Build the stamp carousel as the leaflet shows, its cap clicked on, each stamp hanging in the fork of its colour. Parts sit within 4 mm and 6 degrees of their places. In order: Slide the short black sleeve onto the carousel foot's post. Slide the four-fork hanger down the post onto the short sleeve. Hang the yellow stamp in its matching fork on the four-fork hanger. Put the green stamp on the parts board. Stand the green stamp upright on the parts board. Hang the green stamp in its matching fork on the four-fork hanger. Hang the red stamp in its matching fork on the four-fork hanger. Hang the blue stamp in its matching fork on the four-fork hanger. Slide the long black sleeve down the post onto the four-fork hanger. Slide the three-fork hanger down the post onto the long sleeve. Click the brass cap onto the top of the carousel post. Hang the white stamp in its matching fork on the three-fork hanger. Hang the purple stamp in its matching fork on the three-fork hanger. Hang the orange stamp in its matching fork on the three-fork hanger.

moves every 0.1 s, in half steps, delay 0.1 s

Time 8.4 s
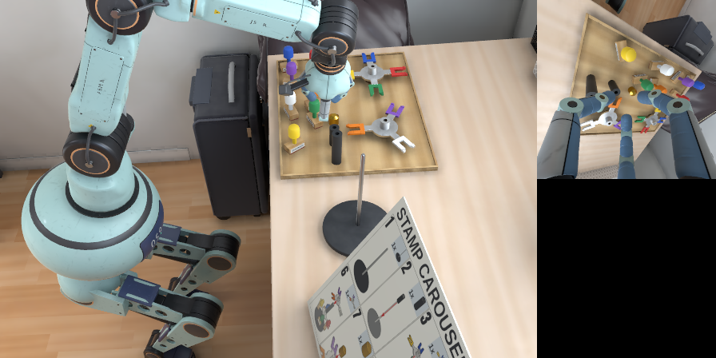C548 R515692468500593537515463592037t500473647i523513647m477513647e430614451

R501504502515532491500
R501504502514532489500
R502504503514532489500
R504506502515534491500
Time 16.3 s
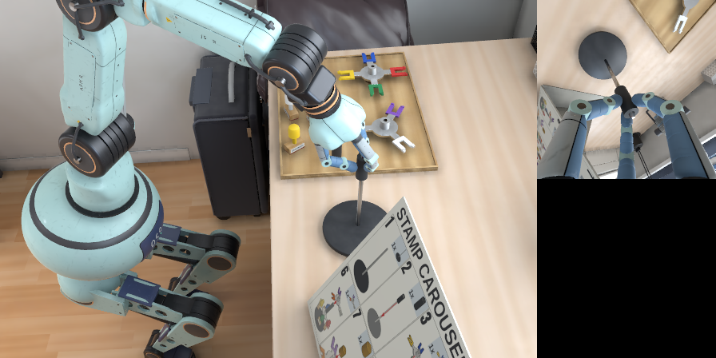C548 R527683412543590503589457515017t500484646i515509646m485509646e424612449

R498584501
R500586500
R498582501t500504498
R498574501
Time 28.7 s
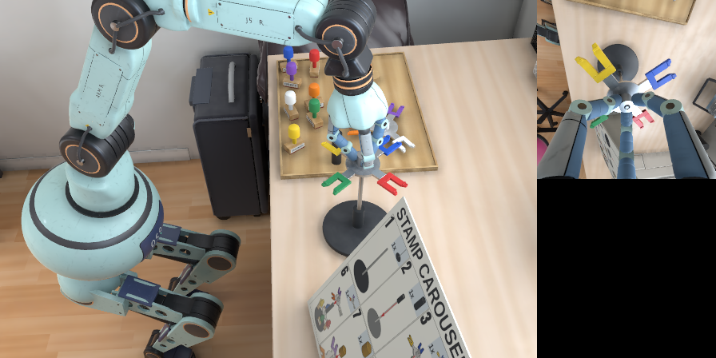C548 R528678412519598493591479464016t500484646i516508646m487508646e433616446

R496576501487502470500
R496578501489500473500
R497576500491500479500i490495495m509493495
R498568501496500488500
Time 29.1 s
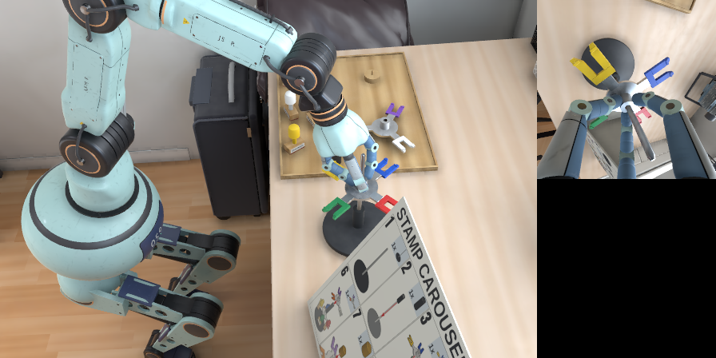C548 R527694412539591485584459466017t500485645i516508646m486508647e425612449

R500554500
R502540499
R502528499
Ri490497495m511492494
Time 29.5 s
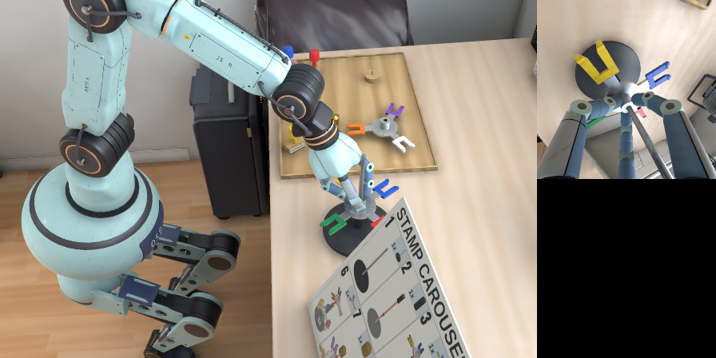C548 R527705412542590484583455467016t500485645i515508646m485508647e427613449

R500506500
hold
Rt500505498i490495495
Rt500503499i492496496m508494496
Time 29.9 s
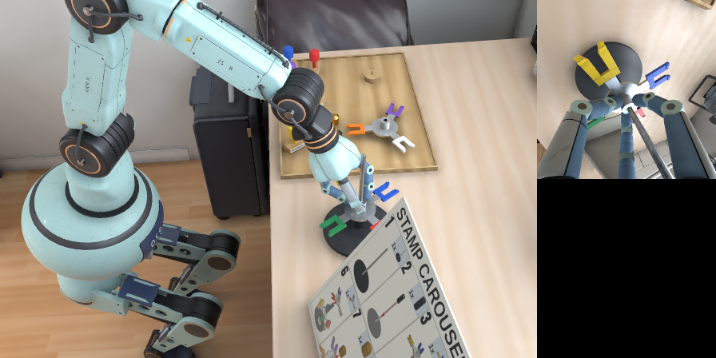C548 R527705412542589484583455467016t500486645i515509646m485509647e427613449

Rt500501500i497499499m503498499
Rt500499500i501501500m499500500
Rt500497500i503501500m497501500
Rt500496500i503501500
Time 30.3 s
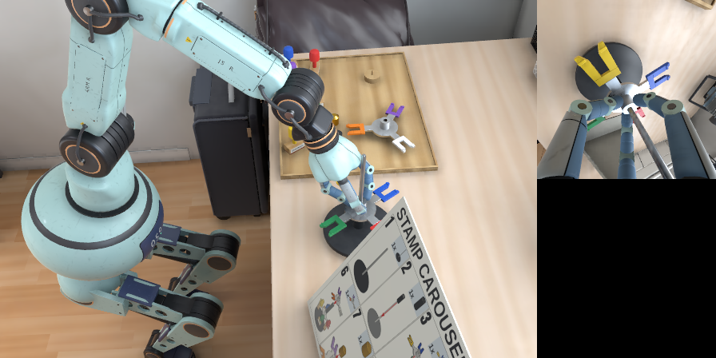C548 R527706412542589484583455467019t500486644i517510646m483511647e427613449

hold
Ri499500500
Rt500496502i499500500
hold
Rt500495502
hold
Rt500494503
hold
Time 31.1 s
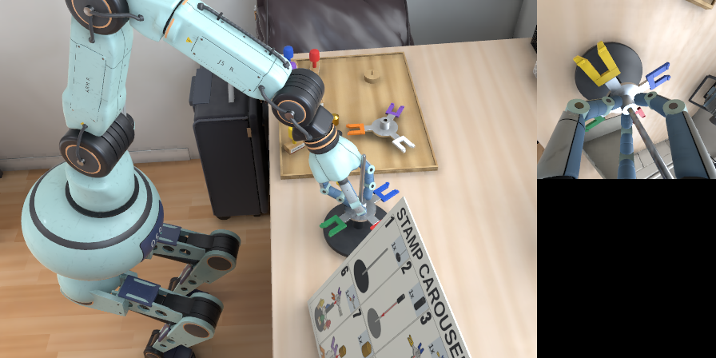C548 R527706412542589484583455467022t500484644i517511646m482511647e427613449

R500500500t500488503i504502500m495503500
R496490501t500485503
R490478503t500484504
R473468511t500487503i502501500m499500499
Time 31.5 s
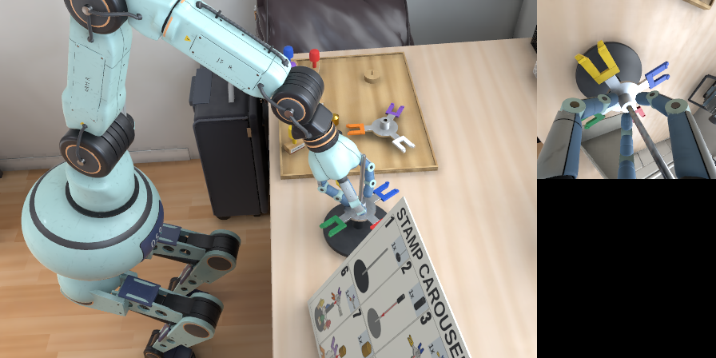C548 R526703412542589484583455467036t500472647i521513646m478513647e426612449

R459464519t500492501i504502500m497501499
R453470531503500500500t500501499
R453480541507500499500t500505499
R451486558512500499500
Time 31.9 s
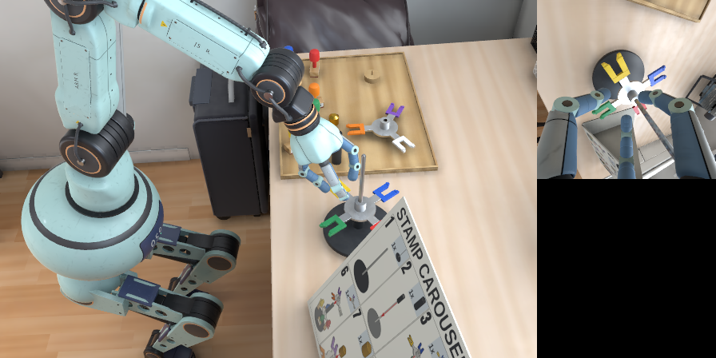C548 R517697419542590486583456466043t500468647i524514646m475514646e414609453

R445488573516498498500
R444492581520498497500
R446496584525498496500
R452500582532498496500
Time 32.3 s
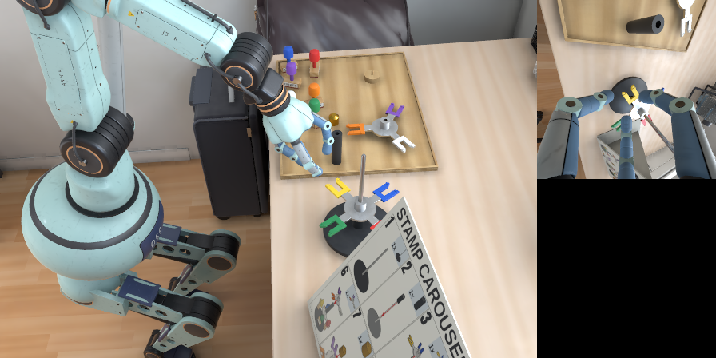C548 R505696436545589499582458460042t500471647i525515646m475514646e399607457

R462504578535498496500
R468510583536498495500
R472516588534498494500
R478524586529500495500
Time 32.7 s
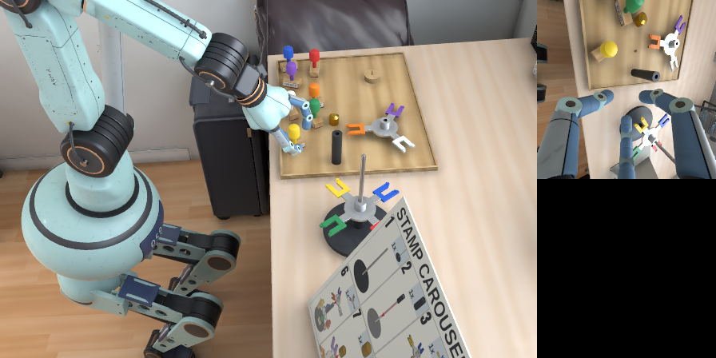C548 R498698454548585521581466452042t500471647i525515646m475514646e391607458

R487530578523500497500
R497528558516498498500
R503520536509498498500
R502510519
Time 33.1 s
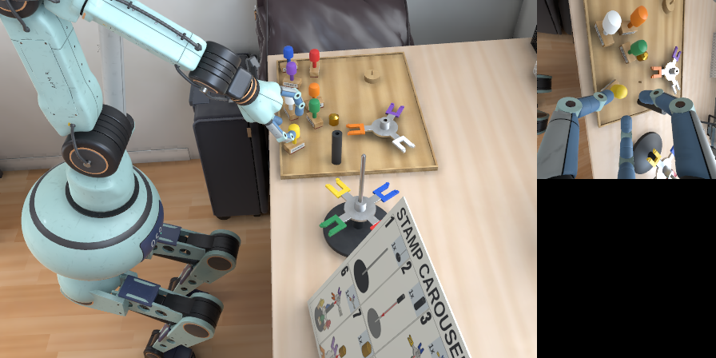C548 R496703466550581530580470448042t500471647i525515646m475514646e391607455

hold
hold
hold
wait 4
R504516502
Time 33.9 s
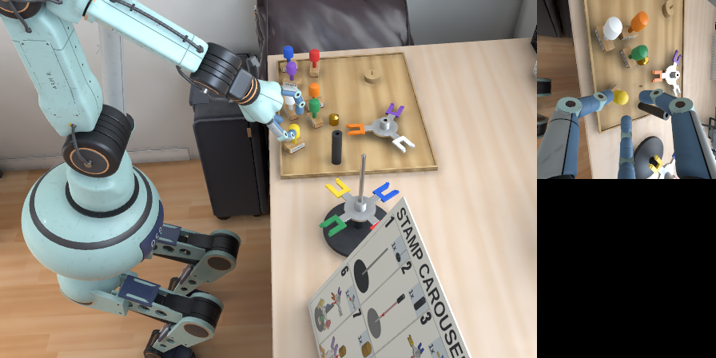C548 R496703468550581531580470448042t500471647i525515646m475514646e392607455

R508530504501500502500
R511536504
R508532504
R504520502
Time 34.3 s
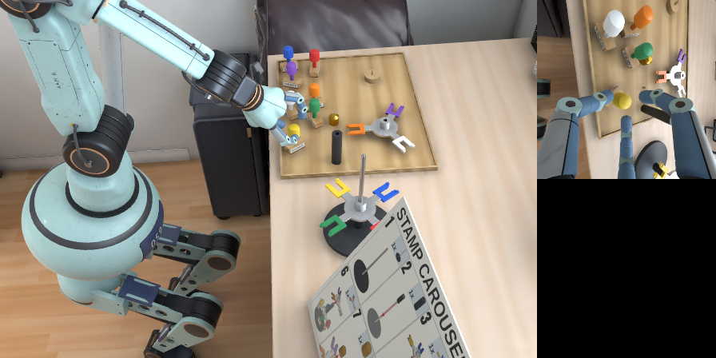C548 R498709469549581532581471448042t500471647i525515646m475514646e398607454

R501508502
hold
Rt500506499i497498500m504498500
hold
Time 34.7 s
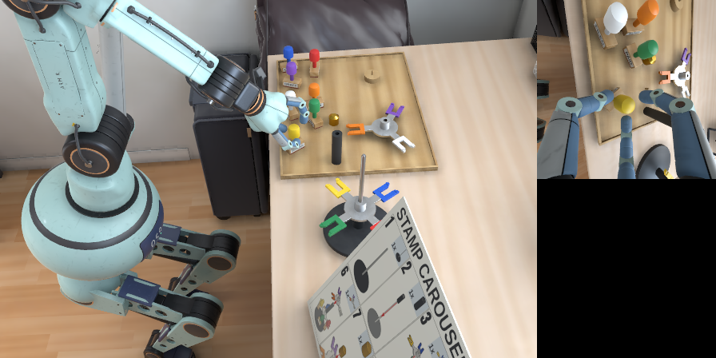C548 R498711469549581532581471448042t500471647i525515646m475514646e399607454

Rt500505500i497498501
Rt500504500i497498500m504498500
Rt500504500i496497500m504498500
Rt500505500i496497500m504498500
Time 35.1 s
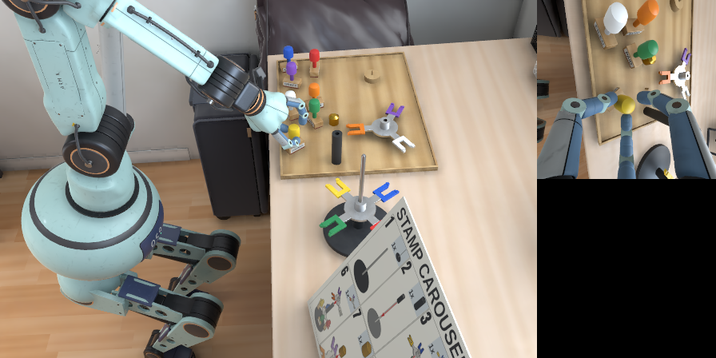C548 R498711469549581532581471448031t500478646i521512647m480512646e399607454

Rt500504500i496497500m504498500
Rt500502500i496498500m504498500
Rt500502499i497499499m502498499
Rt500505498i493496497m506496497
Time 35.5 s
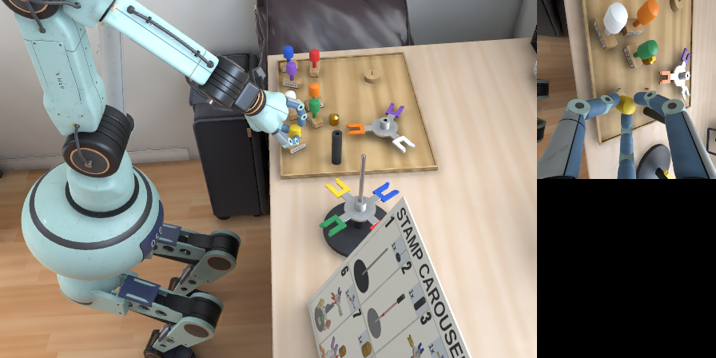C548 R498711469549581532581471448025t500480647i518510647m482511647e399607454

Rt500509496i489494494m510494494
Ri489494494
Rm510494495
hold
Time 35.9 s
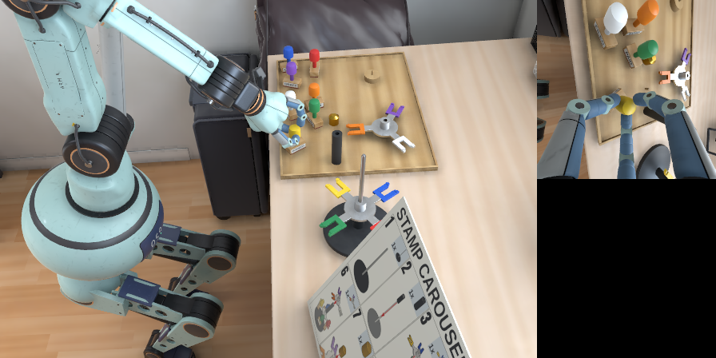C548 R498711469549581532581471448022t500481646i517510646m483510646e399607454

hold
R500490497
R503480490
R509476473
R518474451
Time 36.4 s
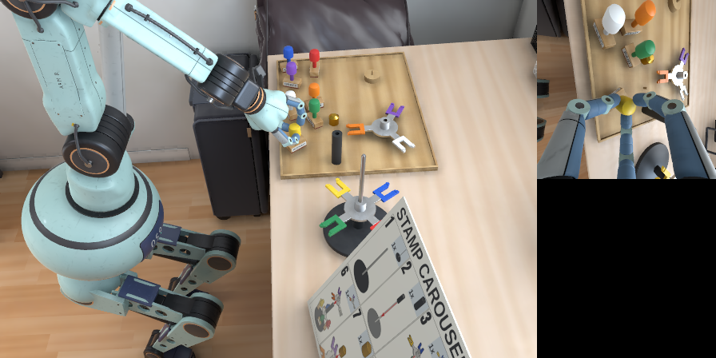C548 R499708467549581532581471448022t500481646i516509646m483510646e398607455

R524472433
R527472421498498501500
R529482414497496502500i491495496
R529492414498498504500
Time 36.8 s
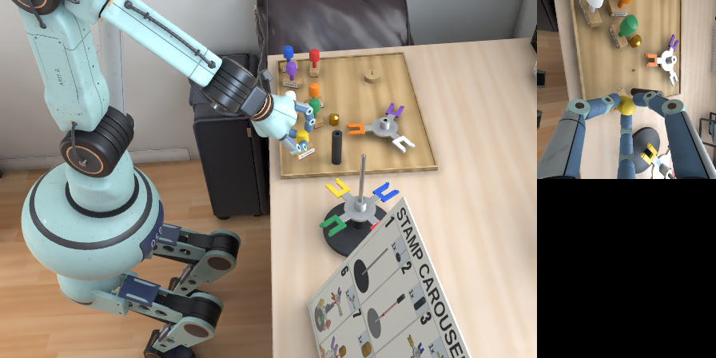C548 R504703452548582532581472449022t500481646i516509646m483510646e405607457

R533502421498498504500
R531508433
R526508452
R518504471
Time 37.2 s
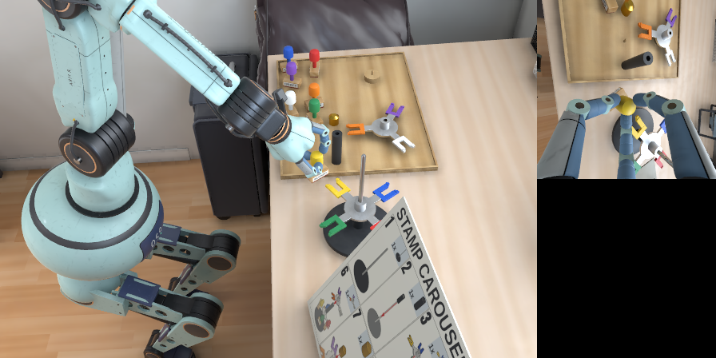C548 R510703436546583532583473451022t500481646i516510646m483510646e416609453

R507502487
hold
R500500500
hold
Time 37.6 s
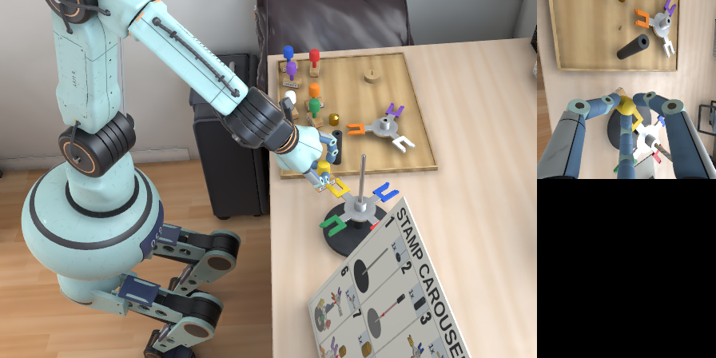C548 R512704434546583531583473451022t500481646i516510646m483510646e417610452

Ri492494496
hold
hold
hold
R507500492498498501500
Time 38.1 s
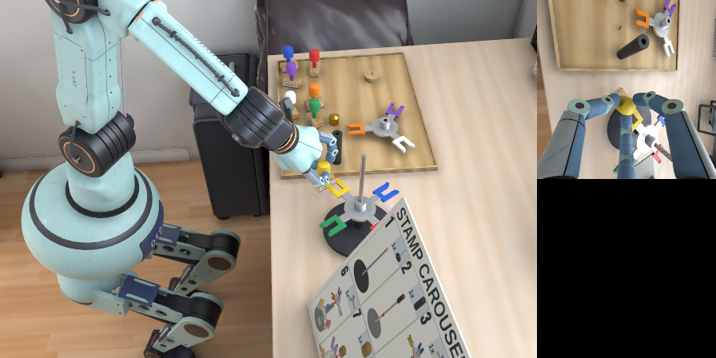C548 R512704434546583531583473451022t500481646i517509646m483510646e417610452

R515502483497494502500
R520504474496494505500
R522502470498496504500
R521502471498498501500
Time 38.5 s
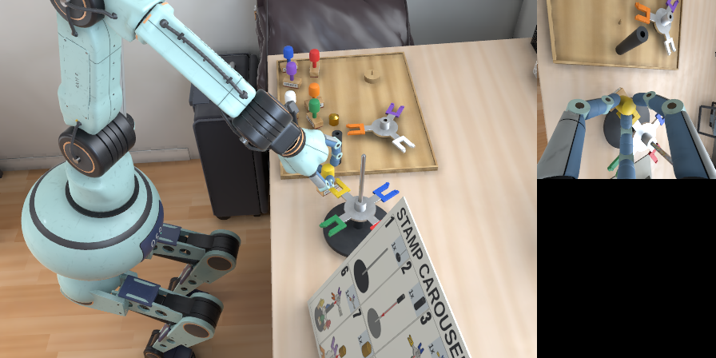C548 R515704430543585531585474454022t500481646i517509646m483510646e423612449

R519502473
R514506482
R507510489
hold
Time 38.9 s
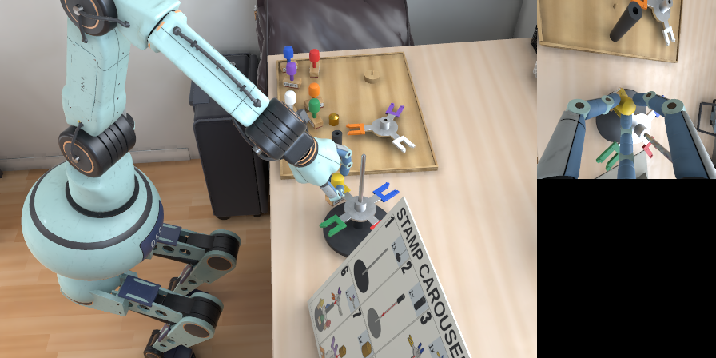C548 R519705425542585531585474455022t500481646i517509646m483510646e427613446

hold
R500500500
hold
hold
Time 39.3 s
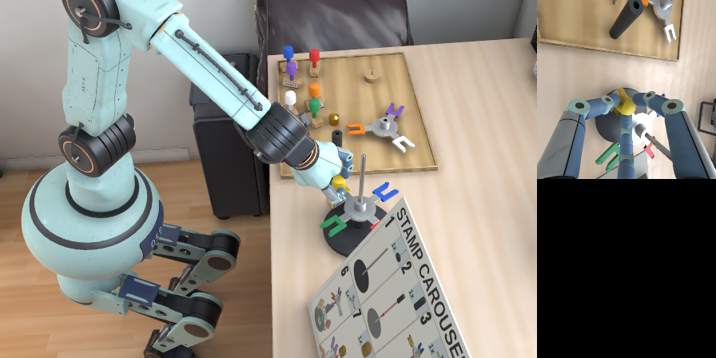C548 R519706424542585531585474455022t500481646i517509646m483510646e427613446

R502500503500504500500
R504500505500512500500
R508500507500520500500
R513500510500526500500
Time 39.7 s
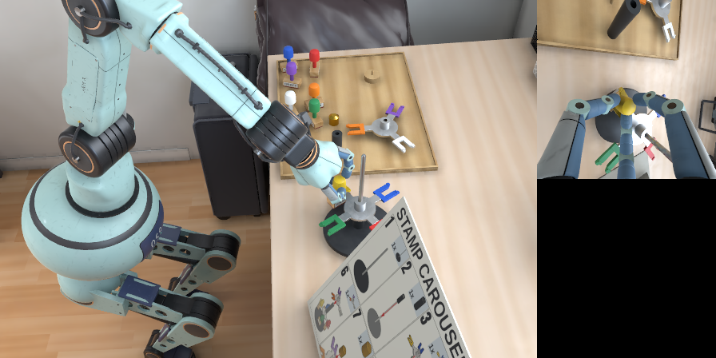C548 R519706425544585528583474450022t500481646i517509646m483510646e425613447

R516500511500532500500
R517500509500534500500
R517500509498536501500
R518502507498536501500
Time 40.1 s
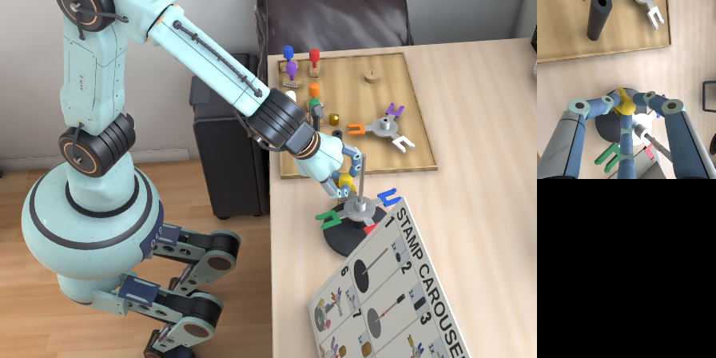C548 R523706427550585517569474432022t500481646i517509646m483510646e423612449

R518500507500536500500
R519500505500536500500t499509496i492496497
R519500505500536500500
R520500503500536500500
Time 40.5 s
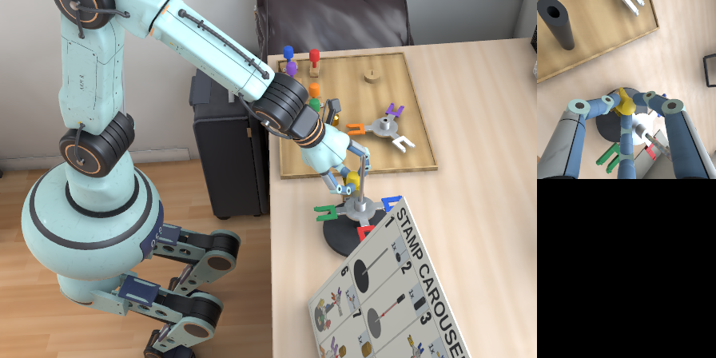C548 R527706428552585503548474416022t500482646i517509646m483510646e422611450

R520500500500536500500
R520502500500536500500
R520502500500538500500
R520500497500538500500
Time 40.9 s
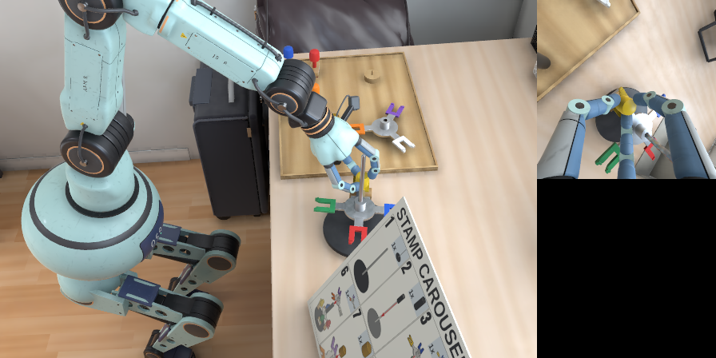C548 R532706427551585489524474406022t500482646i517509646m483510646e425612451

R521500494500536500500
R519502493500536500500
R519502493500538500500
R518500491499538498500i491495496m509492495
